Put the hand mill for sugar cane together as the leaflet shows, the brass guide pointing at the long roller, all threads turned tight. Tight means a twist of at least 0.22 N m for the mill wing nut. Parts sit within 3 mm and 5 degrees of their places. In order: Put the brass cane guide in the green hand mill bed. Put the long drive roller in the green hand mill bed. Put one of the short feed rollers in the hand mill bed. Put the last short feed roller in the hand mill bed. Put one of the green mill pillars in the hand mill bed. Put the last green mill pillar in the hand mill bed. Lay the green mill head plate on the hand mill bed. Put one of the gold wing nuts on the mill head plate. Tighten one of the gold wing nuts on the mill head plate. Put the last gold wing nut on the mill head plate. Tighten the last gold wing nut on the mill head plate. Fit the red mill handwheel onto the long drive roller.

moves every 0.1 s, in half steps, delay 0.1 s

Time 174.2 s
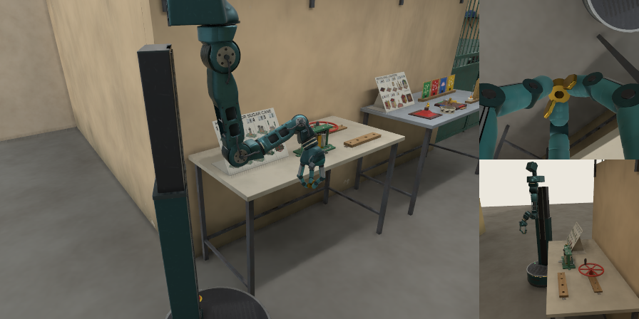C525 R565660536500600500428500569014t500485652i514508651m488507651e493619524

Rt501518490i487484490m506491496 B508499489
Rt501518490i486484490m506491496 B509499488
Rt501518490i487484490m506491496 B509499488
Rt501519490i487484490m506491496 B509499487
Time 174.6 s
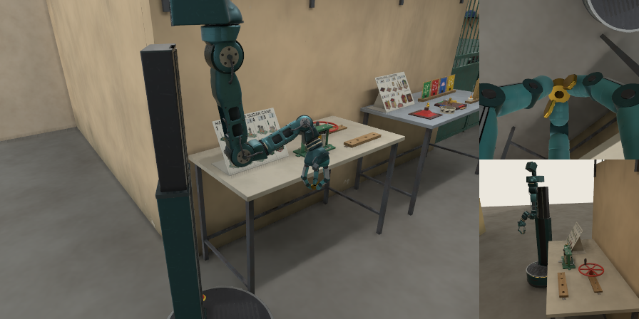C525 R569660533500600500430500572014t500485652i514508651m488507651e496619523

Rt501519490i487484490m506491496 B510499486
Rt501518490i487484490m506491496 B510499485
Rt501518490i487484490m506491496 B511499485
Rt501518490i487484490m506491496 B511499485
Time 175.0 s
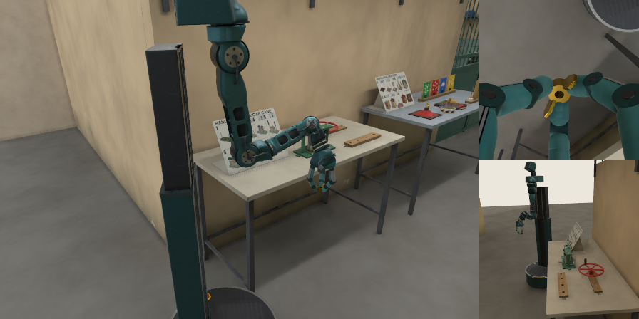C525 R574660528500600500434500575014t500485652i514508651m488507651e501619523

Rt501519490i487484490m506490496 B511499485
Rt501519490i487484490m506490496 B510499485
Rt501518490i487484490m505490495 B510499485
Rt501518490i487484490m505490495 B510499485
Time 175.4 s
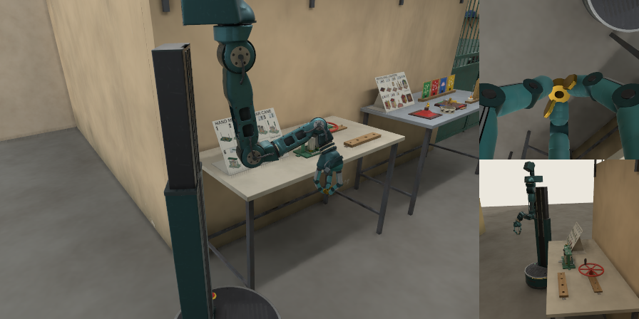C525 R579660524500600500437500578014t500485652i514508651m488507652e506619521

Rt501518490i487484490m505490495 B511499485
Rt501519490i487484490m505490496 B510499486
Rt501519490i487484490m505490496 B509499487
Rt501518490i487484490m505490496 B509499487
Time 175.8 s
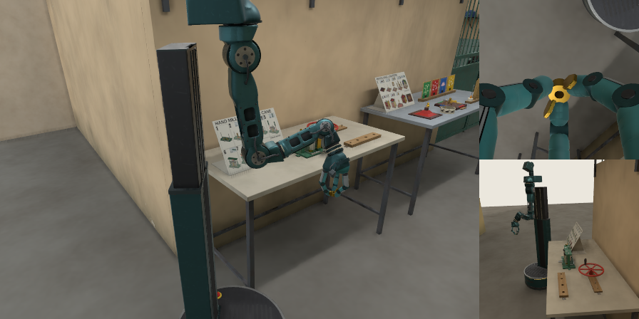C525 R583660519500600500441500581014t500485652i514508651m488507651e510619520

Rt501518490i487484490m505490496 B509499487
Rt501518490i487484490m505490496 B508499489
Rt501519490i487484490m505490496 B507499490
Rt501519490i487484490m505490496 B506499490
